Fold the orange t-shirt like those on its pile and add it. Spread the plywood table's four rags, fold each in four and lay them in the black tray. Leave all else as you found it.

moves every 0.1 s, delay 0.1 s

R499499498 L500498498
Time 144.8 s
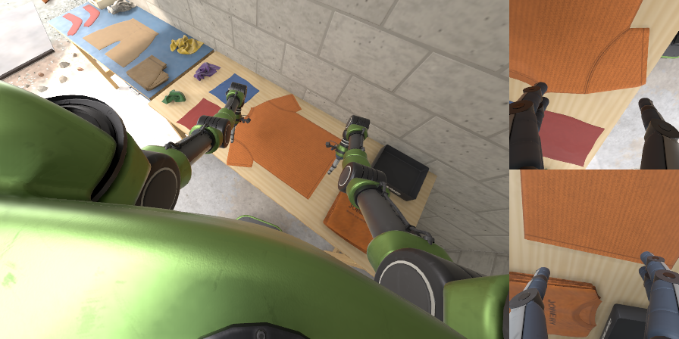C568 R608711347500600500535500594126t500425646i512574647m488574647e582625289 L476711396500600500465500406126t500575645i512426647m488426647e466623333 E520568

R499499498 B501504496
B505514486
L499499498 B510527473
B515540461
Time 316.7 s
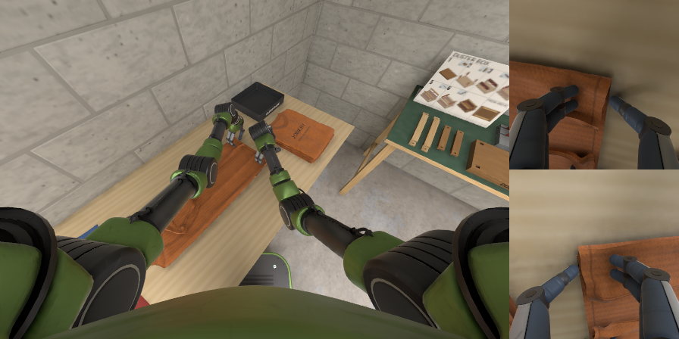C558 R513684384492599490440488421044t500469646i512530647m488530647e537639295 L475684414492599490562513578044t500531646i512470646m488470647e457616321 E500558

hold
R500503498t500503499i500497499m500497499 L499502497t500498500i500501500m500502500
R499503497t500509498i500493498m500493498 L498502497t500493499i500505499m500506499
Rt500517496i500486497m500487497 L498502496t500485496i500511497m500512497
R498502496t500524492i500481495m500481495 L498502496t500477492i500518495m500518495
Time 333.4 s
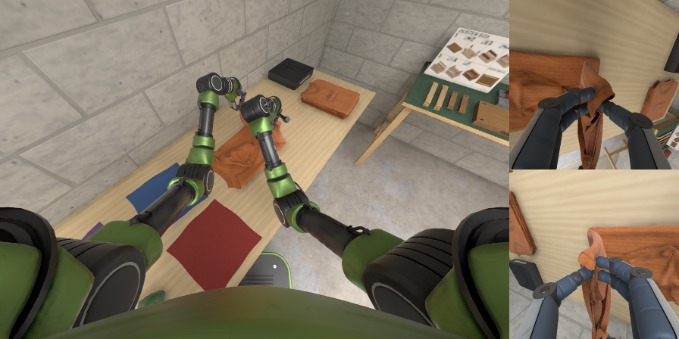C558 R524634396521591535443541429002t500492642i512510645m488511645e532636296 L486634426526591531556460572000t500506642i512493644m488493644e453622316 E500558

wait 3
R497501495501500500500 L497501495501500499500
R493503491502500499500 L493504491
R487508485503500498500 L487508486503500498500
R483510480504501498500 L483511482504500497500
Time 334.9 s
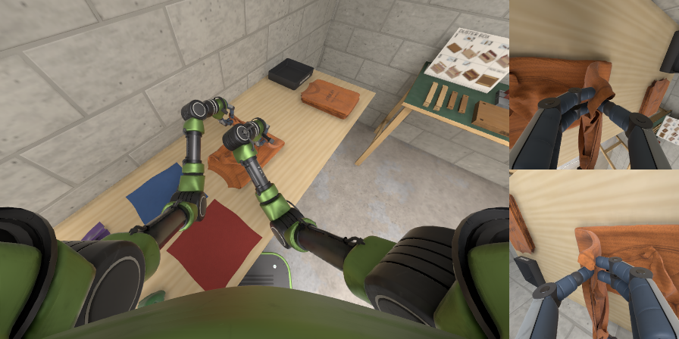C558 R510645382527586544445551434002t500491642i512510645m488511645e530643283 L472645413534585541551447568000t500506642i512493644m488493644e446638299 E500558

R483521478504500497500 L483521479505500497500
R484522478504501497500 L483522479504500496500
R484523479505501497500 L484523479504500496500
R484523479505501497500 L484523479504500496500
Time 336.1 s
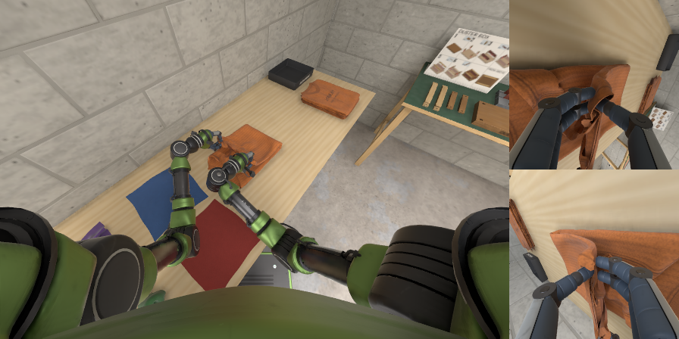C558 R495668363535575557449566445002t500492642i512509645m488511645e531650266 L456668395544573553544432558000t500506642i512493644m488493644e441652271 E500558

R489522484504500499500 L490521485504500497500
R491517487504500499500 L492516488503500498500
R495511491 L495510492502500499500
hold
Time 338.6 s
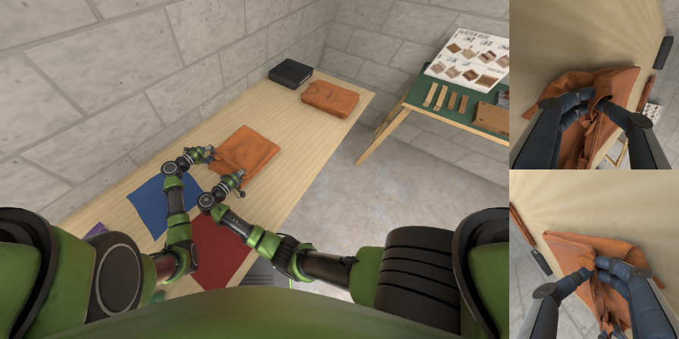C558 R486678352534568565446571454002t500492642i512509645m488511645e530650261 L448677385548567557540426554000t500506642i512493644m488493644e441654261 E500558

hold
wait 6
R501498499 Lt500485492i500512495m500512495
Rt500515493i500486494m500486494 Lt500489495i500508497m500509497
Rt500514493i500487494 L501498499500500501500t500491496i500507497m500507497
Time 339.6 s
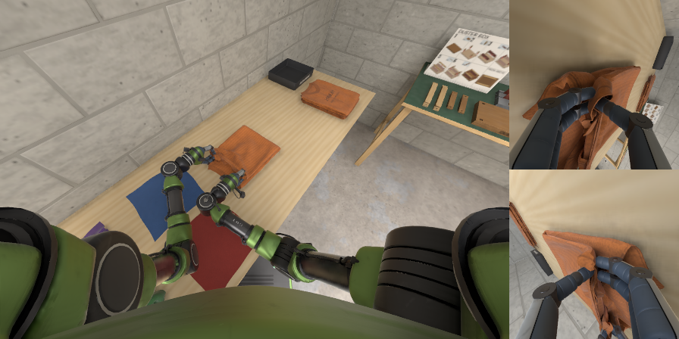C558 R485678352534568565446571455002t500492642i512509645m488511645e530650261 L448677385548567557540426554000t500506642i512493644m488493644e441654261 E500558

R501498499499500501500t500510496i500491496m500490496 Lt500494498i500504499m500504499
R500498499t500499501i500501500m500499500 L500498499t500503501i500497501m500497501
Rt500492503i500507501m500505501 L500498498t500509503i500492502m500492502
R500498498t500489503i500509501m500508501 L500498498499500500500t500510503i500492502m500492502
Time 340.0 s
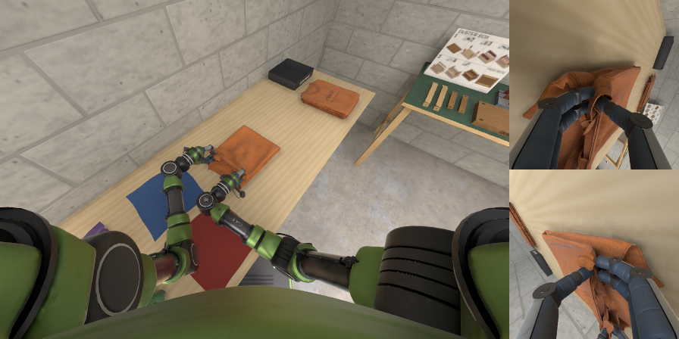C558 R485678352533568565446570454004t500490643i512510645m488511645e530650261 L448677385547567557540426554000t500508643i512492645m488492645e441654261 E500558

Rt500488502i500509501m500509501 L500498498t500510502i500492501m500491501
Rt500493501m500506501 L500498498499500501500t500505500m500495500
R500499498498499501500t500496500i500504500m500504500 L500498498498500502500t500505500i500495500m500495500
R500499498496498502500t500496500i500504500m500504500 L500498498497500503500i500496500
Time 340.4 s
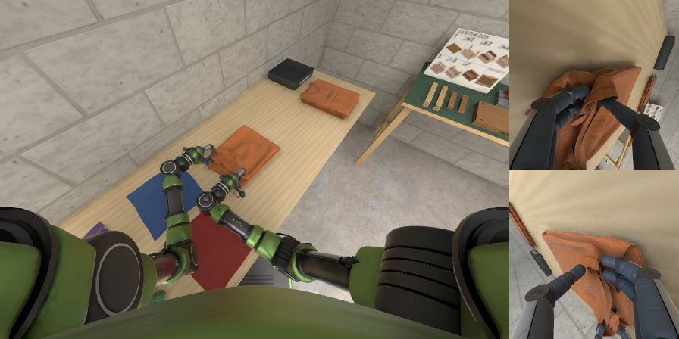C558 R485677351533569565446570454025t500478645i512520646m488520647e530650261 L448677384547568556541427555019t500519645i512483647m488483647e441654261 E500558

R499499497493498504500t500497500 L499498497494500505500t500505500i500495500m500495500
R499499496491497506500t500496500i500505500m500505500 L498499497491500507500i500496500
R498500495489497507500 L497499495489500509500t500505500i500495500m500495500
R497500494488496507500t500496500i500504500m500504500 L497500494488500510500i500496500
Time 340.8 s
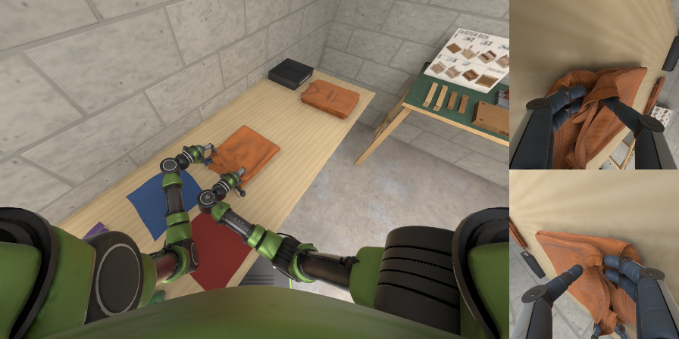C558 R484677351529575560444564447032t500475645i512524646m488524646e531651261 L447677384543574552544433559027t500523645i512479647m488478647e441654262 E500558

R495500492486496508500m500503500 L496500492487500512500t500504500i500495500m500495500
R493499490485495509500t500497500i500503500m500503500 L494500490485500513500t500503500i500496500
R490499486484495509500t500498500 L490498487485500513500t500504500i500496500m500496500
R488498483483494509500t500497500i500503500m500503500 L487498483484500513500t500504500i500496500m500497500
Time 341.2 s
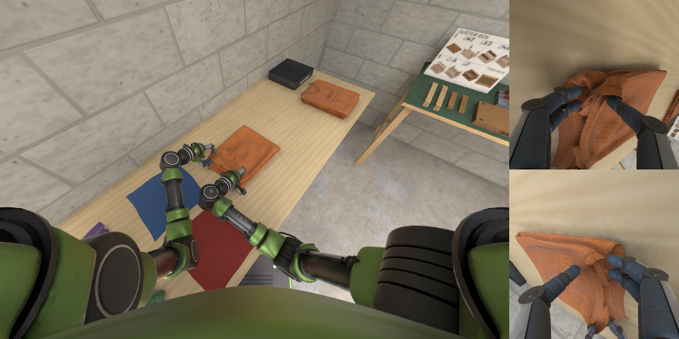C558 R482678348518586547441548435040t500471645i512528646m488528647e532651261 L445677380532587538553450569038t500528646i512473647m488473647e440653265 E500558

R486498481482494510500 L485498481484499513500t500504500m500497500
R485497480482493510500t500496500i500504500m500504500 L485497480484499513500t500503500i500496500m500496500
R487492482483493509500 L487492482485499513500t500503500m500496500
R489485485484493508500t500497500i500504500m500503500 L489486486486500512500t500503500i500496500m500496500
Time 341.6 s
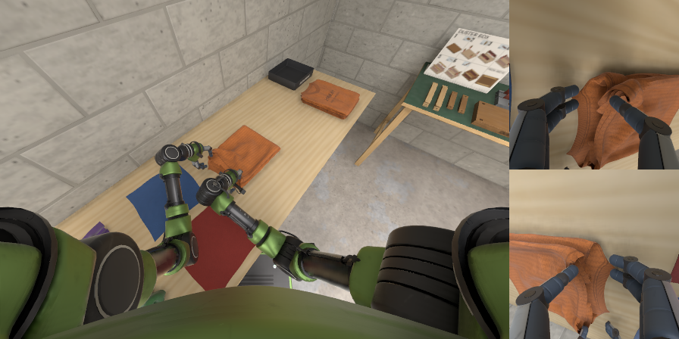C558 R478678342507594533442531425046t500468645i512531646m488531647e532651262 L440677375520595525558468575045t500532646i512470647m488470647e440653267 E500558

R493478490485494507500m500502500 L493480489488500510500t500503500
R495474493487495506500t500498500m500502500 L495477492490500508500t500503500i500497500m500498500
R497476495490496505500 L497478495492500506500
R499480497493496504500 L499481496494500505500t500501500i500499500m500499500
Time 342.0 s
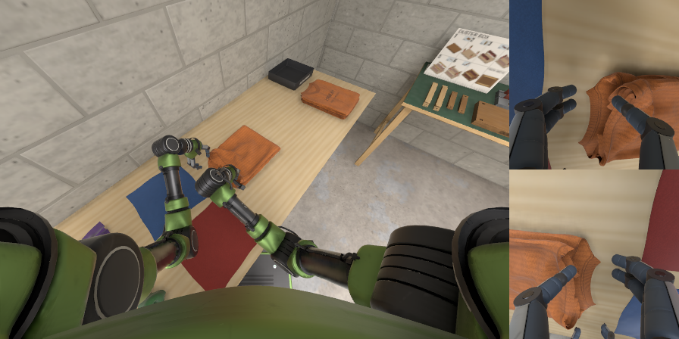C558 R474671338497599517446513417052t500465645i512534646m488533647e530649265 L437671371509599512560485578052t500535646i512466647m488467647e439651273 E500558

R500487498 L500487498496500503500
hold
hold
hold
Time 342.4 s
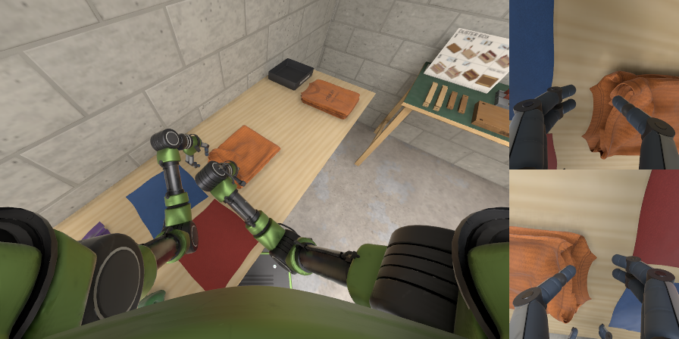C558 R474668338495599513448509415052t500465645i512534646m488534647e529649266 L437668371507599508561489579052t500535645i512466647m488466647e439650276 E500558

hold
R501499500500501500500t500499500i500502500m500502500 L502499500500501500500t500501500i500498500m500498500
R502499501t500497500i500504500m500503500 L503499502501502500500t500504500i500496500m500496500
R503499502500501499500m500503500 L505499503501503500500m500496500
R504500503500501499500t500496500i500504500m500504500 L506499505501505499500t500504500i500497500m500496500
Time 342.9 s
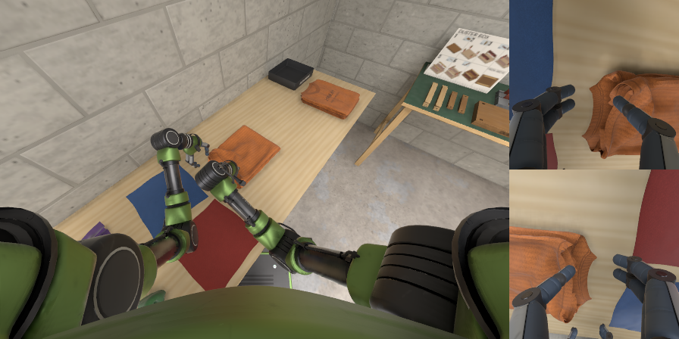C558 R474668339495599513447509416056t500463645i512536646m488536646e529649266 L437668372507599508562489578058t500538646i512463647m488463647e439650276 E500558

R504500504499501498500 L507499505501505499500t500504500i500496500m500496500
R505500505t500496500i500504500m500504500 L508499506501506499500t500504500i500496500m500496500
R505500505500502498500 L508500506501506500500t500505500i500495500m500495500
R505500505t500496500i500504500m500504500 L508500506501506500500i500496500
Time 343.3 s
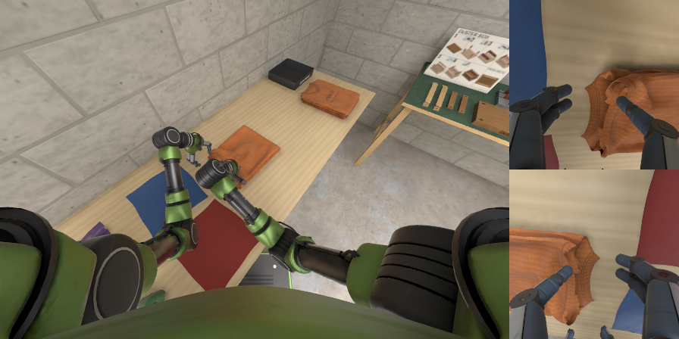C558 R475668340497599512446509416063t500459645i512540646m488539646e529648267 L439668373508599509566488574065t500542646i512460647m488460647e439650278 E500558

R504500505500502499500 L508500506501506499500t500505500i500495500m500495500
R504500505500502499500t500496500i500504500m500504500 L508499506501506499500i500496500m500496500
R504500505499502498500 L507500506501506499500t500505500i500494500m500494500
R505501505t500496500i500504500m500504500 L507500506501506499500i500496500m500496500
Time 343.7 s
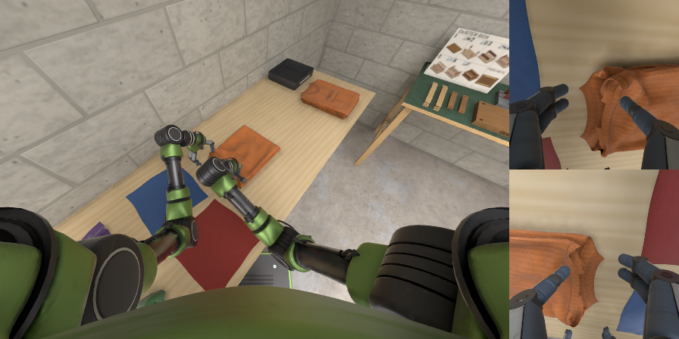C558 R477668342499599512445510417071t500456645i512543646m488543647e528648268 L441668376509599509570487570075t500547646i512455647m488455647e439649280 E500558

R505501504500501498500 L508500506501507499500t500505500i500494500m500494500
R505502504500502498500t500496500i500504500m500504500 L508501506501507499500t500504500i500496500
R505502504500502498500 L508501506501508499500t500506500i500494500m500494500
R505502505499502498500t500497500i500504500m500504500 L508501506501508499500
